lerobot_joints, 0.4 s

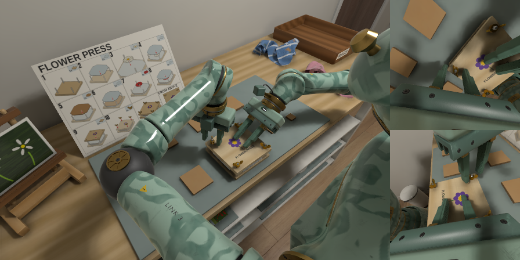R joints 71 54 -64 124 -100 58 -46, 452 -65 64, 4 80 -60, 100 -5 0, 30. L joints 103 12 -84 92 -133 118 -28, 512 2 69, 0 0 -100, -92 -38 0, 36. Torso joints 184. Base. Camera 173 319 595, 55 -41 -73, -63 -78 -3
{"right_j1.pos": 71.2, "right_j2.pos": 53.8, "right_j3.pos": -63.6, "right_j4.pos": 124.3, "right_j5.pos": -100.0, "right_j6.pos": 58.4, "right_j7.pos": -45.5, "right_grip.pos": 28, "left_j1.pos": 103.2, "left_j2.pos": 11.8, "left_j3.pos": -83.6, "left_j4.pos": 91.5, "left_j5.pos": -132.7, "left_j6.pos": 118.3, "left_j7.pos": -27.9, "left_grip.pos": 33, "t1.pos": 184.2, "forward.pos": 0.0, "left.pos": 0.0, "turn_left.pos": 0.0}

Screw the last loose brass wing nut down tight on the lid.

{"right_j1.pos": 71.4, "right_j2.pos": 53.5, "right_j3.pos": -64.2, "right_j4.pos": 124.2, "right_j5.pos": -100.9, "right_j6.pos": 58.7, "right_j7.pos": -45.1, "right_grip.pos": 28, "left_j1.pos": 106.7, "left_j2.pos": 14.8, "left_j3.pos": -83.7, "left_j4.pos": 93.7, "left_j5.pos": -129.5, "left_j6.pos": 119.0, "left_j7.pos": -35.5, "left_grip.pos": 33, "t1.pos": 183.9, "forward.pos": 0.1, "left.pos": 0.0, "turn_left.pos": 0.0}
